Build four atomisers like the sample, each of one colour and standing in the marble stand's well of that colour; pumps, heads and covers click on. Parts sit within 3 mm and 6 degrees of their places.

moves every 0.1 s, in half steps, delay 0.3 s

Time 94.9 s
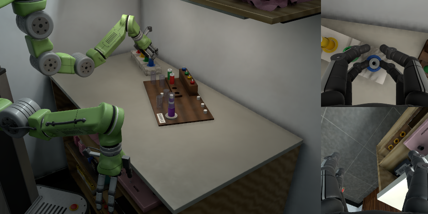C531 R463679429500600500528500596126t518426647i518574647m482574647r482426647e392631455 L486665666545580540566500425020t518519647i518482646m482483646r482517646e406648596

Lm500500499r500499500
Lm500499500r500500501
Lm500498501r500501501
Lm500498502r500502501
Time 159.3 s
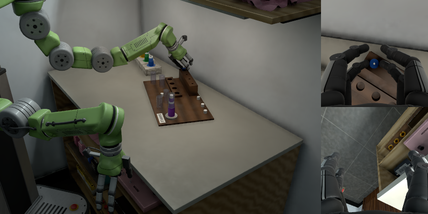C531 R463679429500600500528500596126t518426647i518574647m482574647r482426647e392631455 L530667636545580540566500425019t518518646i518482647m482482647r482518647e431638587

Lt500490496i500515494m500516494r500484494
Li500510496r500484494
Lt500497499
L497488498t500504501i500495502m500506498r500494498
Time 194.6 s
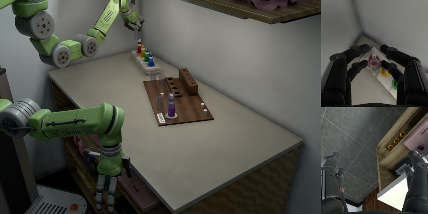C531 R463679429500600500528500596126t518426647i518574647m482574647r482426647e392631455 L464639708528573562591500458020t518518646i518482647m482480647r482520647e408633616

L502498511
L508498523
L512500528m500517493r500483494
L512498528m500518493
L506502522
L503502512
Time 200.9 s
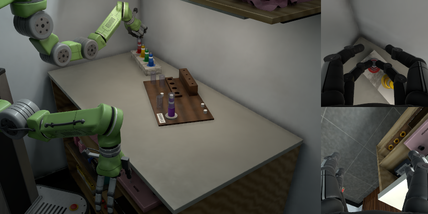C531 R463679428500600500528500596126t518426647i518574647m482574647r482426647e393631455 L467651715529571564591500458039t518528646i518472647m482489647r482510646e408637618

L495490496
hold
hold
hold
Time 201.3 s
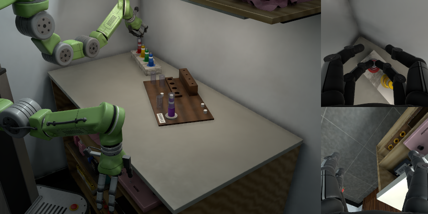C531 R464679429500600500528500596126t518426647i518574647m482574647r482426647e393631455 L467650716528573562591500458039t518528646i518472647m482491647r482509647e409635619

L503488485t500495500i500505500m500488500r500511500
L507476463500502500500
L517474429500504500500t500495500i500505500
L524486402497506500500t500497500i500504500m500496500
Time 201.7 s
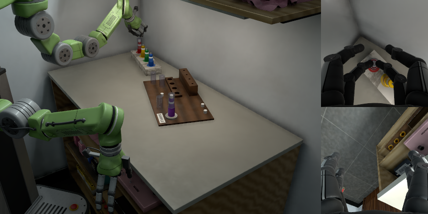C531 R463679429500600500528500596126t518426647i518574647m482574647r482426647e392631455 L467649715528573562591500458039t518528646i518472647m482490647r482510647e409635618

L528496387496506502500i500502500
L529500385496506502500
L531504386
L529506388496504502500
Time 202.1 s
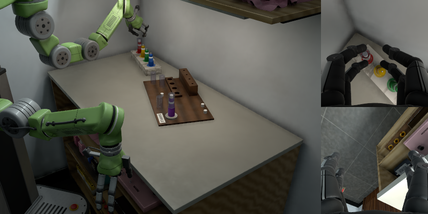C531 R463679429500600500528500596126t518426647i518574647m482574647r482426647e392631455 L470645703530573561590500456028t518522646i518478647m482479647r482521647e409637612

L528510387496506502500
L529508385496506502500
L529510385496506502500
L531510386496506502500
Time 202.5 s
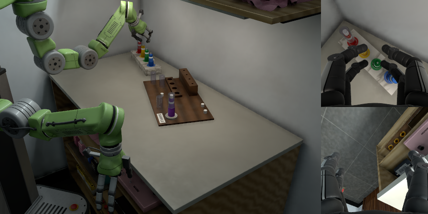C531 R463679429500600500528500596126t518426647i518574647m482574647r482426647e392631455 L477646680531575559588500453026t518521646i518479647m482479647r482521647e409642600

L531514386496506502500
L530514388497506500500
L528514387497506500500
L529514388496506502500
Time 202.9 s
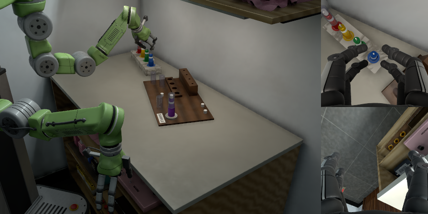C531 R463679429500600500528500596126t518426647i518574647m482574647r482426647e392631455 L483648657533576556586500449026t518521646i518479647m482479647r482521647e409645589

L529516388
L528520390496504502500
L528520390497506500500
L528520390497506500500
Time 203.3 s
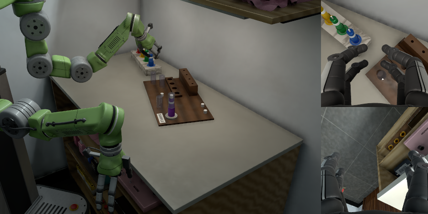C531 R463679428500600500528500596126t518426647i518574647m482574647r482426647e392631455 L489651634534577553584500446026t518521646i518479647m482479647r482521647e408647580

L527524391496506502500
L526528396496506502500
L520530418
L513528445499504502500
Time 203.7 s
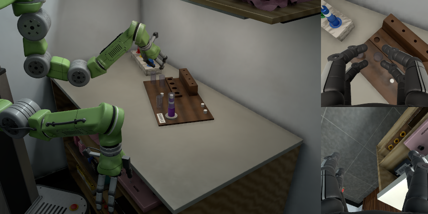C531 R463679428500600500528500596126t518426647i518574647m482574647r482426647e392631455 L496656611535578551582500443026t518521646i518479647m482479647r482521647e409648571

L506518472
L501506491498502499500
hold
hold
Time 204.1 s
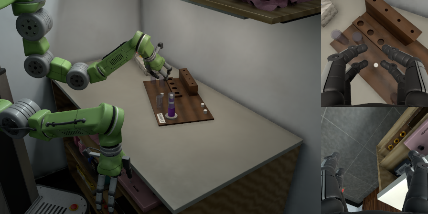C531 R463679428500600500528500596126t518426647i518574647m482574647r482426647e392631455 L500662593535580549581501441026t518521646i518479647m482479647r482521647e410649566

hold
hold
hold
L499498502
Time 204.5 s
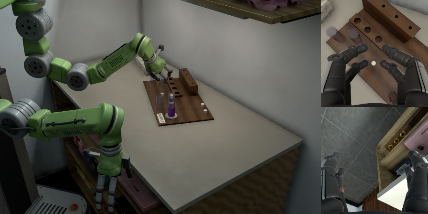C531 R463679428500600500528500596126t518426647i518574647m482574647r482426647e392631455 L501663592536580548580500440026t518521646i518479647m482479647r482521647e410649565

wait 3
L499508502
L498520503
L498540503
L497554500
L497564500
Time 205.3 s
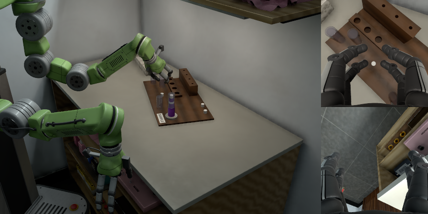C531 R463679428500600500528500596126t518426647i518574647m482574647r482426647e392631455 L501664593536580548580500440026t518521646i518479647m482479647r482521647e410650566

L497560500
L497544500
L497526500
L498510499
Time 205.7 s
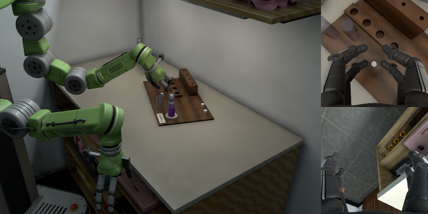C531 R463679428500600500528500596126t518426647i518574647m482574647r482426647e392631455 L501675593536580548580500440026t518521646i518479647m482479647r482521647e407654566

hold
hold
hold
Lt500495500i500505500m500505500r500494500
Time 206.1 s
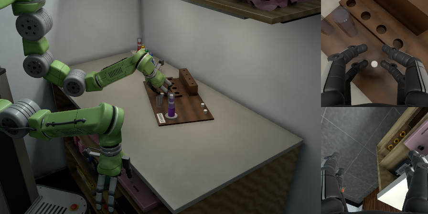C531 R463679428500600500528500596126t518426647i518574647m482574647r482426647e392631455 L501680593536580548580500440026t518521646i518479647m482479647r482521647e405657566

hold
Lt500495500i500505500m500506500
Lt500495500i500506500m500505500r500495500
Lt500498500i500504499m500504499r500496499
Lt500494498i500509496m500509496r500490496
Lt500492496i500513494m500515493r500485493
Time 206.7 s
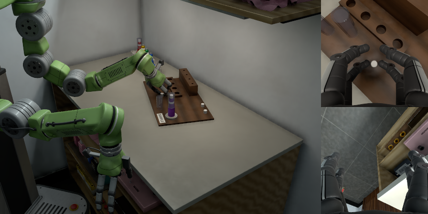C531 R463679428500600500528500596126t518426647i518574647m482574647r482426647e392631455 L501680593536580548580500440017t518516646i518483647m482484647r482516647e405657566

Lt500491496i500514494m500516493r500483493
L497488500i500509496
L497466500t500499500i500502500m500511496r500488496
L495444511t500504502i500494503m500504499r500496499
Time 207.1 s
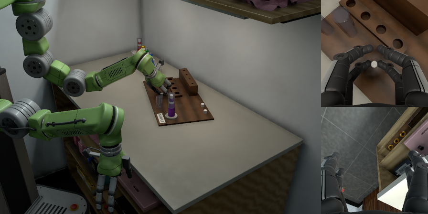C531 R463679428500600500528500596126t518426647i518574647m482574647r482426647e392631455 L501680593536580548580500440000t518508644i518494643m482487646r482513646e405657566

L492428529
L483430554t500501501i500498501m500507498r500493498
L478444578t500495498i500506497m500513495r500487495
L471460595t500493497i500510495m500516493r500484493
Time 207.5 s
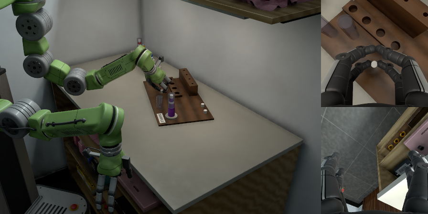C531 R463679428500600500528500596126t518426647i518574647m482574647r482426647e392631455 L500673594536580548580500440001t518510645i518493644m482486646r482513646e407653567

L470468599t500503501i500495502m500501500r500499500
L469472601
L470474602t500504502
L470474602i500497502m500502500
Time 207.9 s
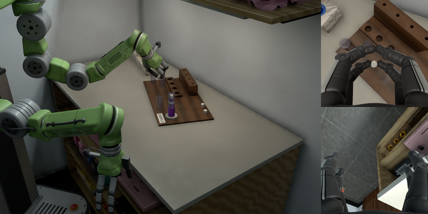C531 R463679428500600500528500596126t518426647i518574647m482574647r482426647e392631455 L496662610536580548580500440000t518508644i518495643m482487646r482513646e407651573

L470476602m500503500
L469478601
L469478601m500504499
L469480601r500497499
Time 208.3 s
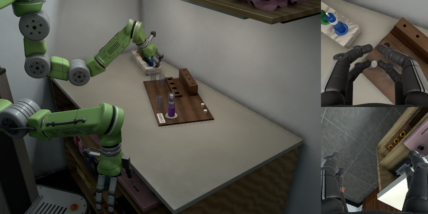C531 R463679428500600500528500596126t518426647i518574647m482574647r482426647e392631455 L490657631536580548580500440008t518512646i518488646m482485647r482514647e407649580

L470480602m500504499
L470482602m500504498
L468482603m500505498r500496499
L468484603
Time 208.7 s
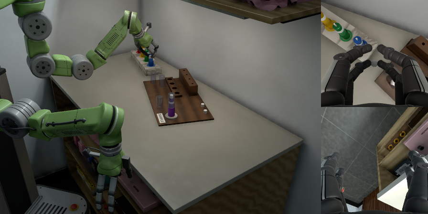C531 R463679428500600500528500596126t518426647i518574647m482574647r482426647e392631455 L484653652536580548580500440009t518512646i518488647m482486647r482514647e407646590

L468486603
L469490601r500495498
L469494601m500505498
L473500589
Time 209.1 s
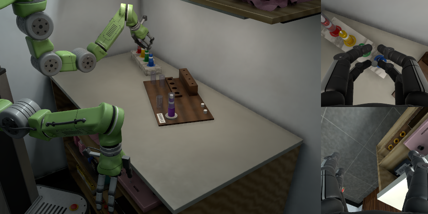C531 R463679429500600500528500596126t518426647i518574647m482574647r482426647e392631455 L478650674536580548580500440009t518512646i518488647m482487647r482514647e408641601

L478508568r500495498
L486512539r500494498
hold
L497498500m500506498
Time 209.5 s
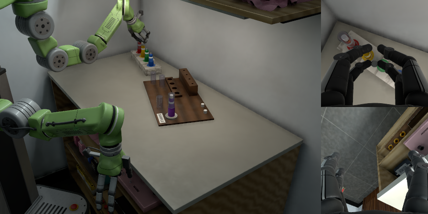C531 R463679429500600500528500596126t518426647i518574647m482574647r482426647e392631455 L473650692536580548580500440009t518512646i518488647m482487647r482514647e408638610

L498498496
Lr500493498
hold
hold
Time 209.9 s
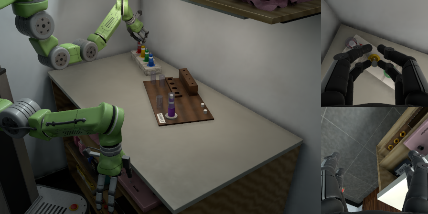C531 R463679429500600500528500596126t518426647i518574647m482574647r482426647e392631455 L472652697536580548580500440009t518512646i518488647m482487647r482514647e407637613

Lr500493497
L498498496m500507497
hold
Lr500493497
hold
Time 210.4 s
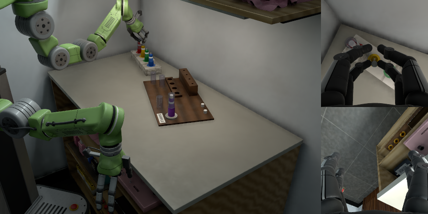C531 R463679429500600500528500596126t518426647i518574647m482574647r482426647e392631455 L472652697536580548580500440009t518512646i518488647m482487647r482513647e407637612

L499498502r500492497
L504498508
L509500514m500508497
L508502513
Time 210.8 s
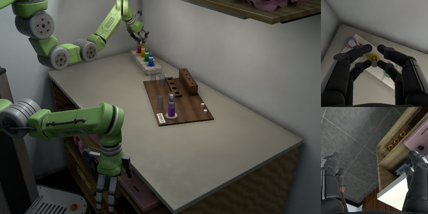C531 R463679429500600500528500596126t518426647i518574647m482574647r482426647e392631455 L472652697536580548580500440009t518512646i518488647m482487647r482513647e407637612

L503504507
L499510502
L498512499
L497508498r500491497
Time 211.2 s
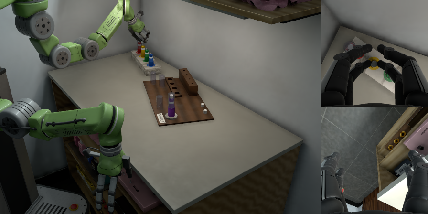C531 R463679429500600500528500596126t518426647i518574647m482574647r482426647e392631455 L474652699536580548580500440009t518512646i518488647m482487647r482513647e409636614

hold
Lm500509497
hold
Lm500509498r500489497
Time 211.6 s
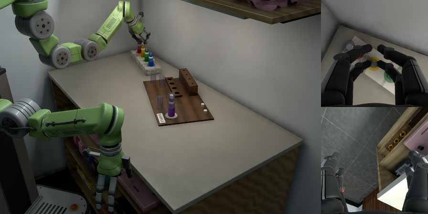C531 R463679428500600500528500596126t518426647i518574647m482574647r482426647e392631455 L474654699536580548580500440009t518512646i518488647m482487647r482513646e408637614

Lm500520490r500480490
L498500499
hold
L498500499r500482491
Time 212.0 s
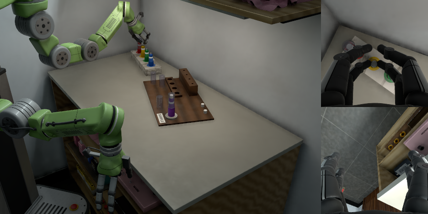C531 R463679429500600500528500596126t518426647i518574647m482574647r482426647e392631455 L474654699536580548580500440009t518512646i518488647m482487647r482512646e408637614

hold
hold
hold
hold
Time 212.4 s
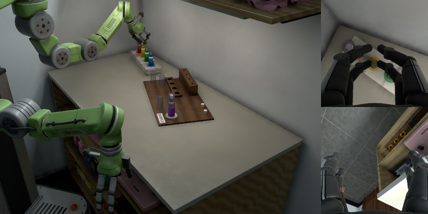C531 R463679429500600500528500596126t518426647i518574647m482574647r482426647e392631455 L474655699536580548580500440009t518512646i518488647m482487646r482513646e408637614

hold
Lm500518491r500482491
Lm500520490r500480490
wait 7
L498504499
L498510499
L498520499
L498528499
L497530500
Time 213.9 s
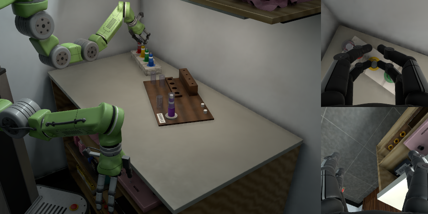C531 R463679428500600500528500596126t518426647i518574647m482574647r482426647e392631455 L474655699536580548580500440009t518512646i518488647m482488645r482512645e408638614

L498528499
L498524499
hold
L499514502
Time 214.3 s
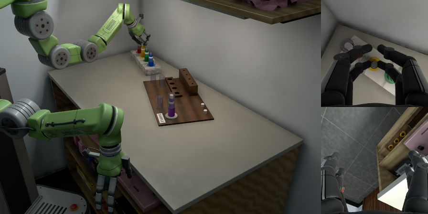C531 R463679428500600500528500596126t518426647i518574647m482574647r482426647e392631455 L474657699537579549580500440009t518512646i518488647m482488645r482512645e408639613

L499506502
L499500502
L497494500
L497494500
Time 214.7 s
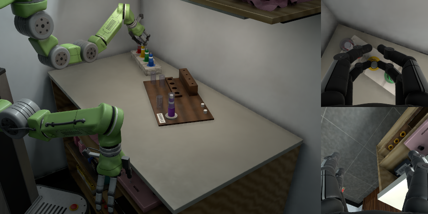C531 R463679428500600500528500596126t518426647i518574647m482574647r482426647e393631455 L474657699536579549580500440009t518512646i518488647m482487645r482512645e408638613

hold
hold
hold
hold
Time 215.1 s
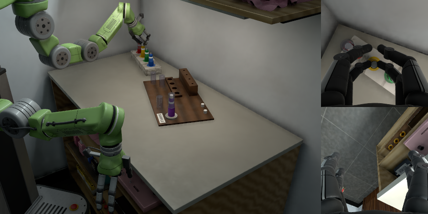C531 R464679429500600500528500596126t518426647i518574647m482574647r482426647e392631455 L474656700536580548580500440009t518512646i518488647m482487645r482512645e408638614

L498496499
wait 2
L497496498
Lt500510500i500489500m500487500r500512499
Lm500489498r500510497
Lm500490497r500510497
